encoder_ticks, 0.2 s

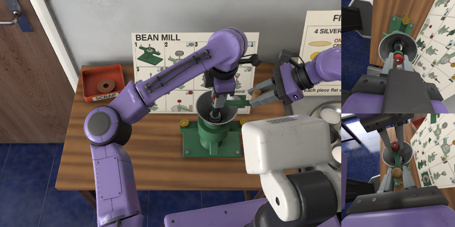R joints 170 55 21 122 3 -54 130, 431 -134 266, 13 76 -64, 99 -17 0, 26. L joints 102 9 107 84 -25 -142 -140, 449 -34 259, 0 0 -100, 100 -5 0, 26. Torso joints 627. Base. Camera -34 160 979, 54 -6 -84, -16 -99 -3
3980,2671,2285,3437,2083,1430,3531,26,3205,2155,3266,2999,1764,435,454,26,627,0,0,2048

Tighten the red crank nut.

3979,2671,2285,3439,2080,1435,3529,16,3149,2136,3331,3000,1789,326,258,0,627,0,0,2048
